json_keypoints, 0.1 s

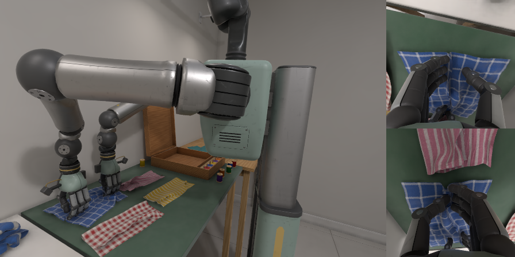R 542 -13 19, -2 1 -100, -96 27 2, 0, tips 0 -10 144, 23 5 147, 0 8 147, -23 6 146. L 568 145 19, -2 0 -100, 99 -13 -2, 28, tips 0 33 145, 23 -11 147, 0 -14 147, -23 -13 147. Base. Camera 41 648 437, 21 -96 -16, -97 -22 5
{"right": {"points": [544.6, -13.7, 138.6, 552.1, -15.6, 18.4, 532.5, -10.1, 18.8], "thumb": [0.0, -9.8, 144.3], "index": [23.0, 5.2, 146.6], "middle": [0.0, 8.3, 147.2], "ring": [-23.0, 5.7, 145.9]}, "left": {"points": [570.5, 145.6, 138.5, 592.1, 142.4, 18.1, 544.1, 148.6, 19.1], "thumb": [0.0, 32.5, 144.9], "index": [23.0, -10.9, 147.2], "middle": [0.0, -13.6, 146.6], "ring": [-23.0, -12.9, 146.8]}, "base": [0.0, 0.0, 0.000]}

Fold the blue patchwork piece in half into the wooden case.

{"right": {"points": [545.0, -13.6, 137.9, 552.3, -15.4, 17.7, 533.0, -10.0, 18.1], "thumb": [0.0, -9.6, 144.3], "index": [23.0, 4.8, 145.9], "middle": [0.0, 5.4, 145.8], "ring": [-23.0, 5.9, 145.9]}, "left": {"points": [570.4, 146.3, 135.5, 587.1, 143.8, 14.9, 546.6, 149.1, 16.1], "thumb": [0.0, 26.4, 143.5], "index": [23.0, -6.7, 145.6], "middle": [0.0, -8.6, 145.5], "ring": [-23.0, -8.4, 145.9]}, "base": [-0.1, 0.1, 0.000]}
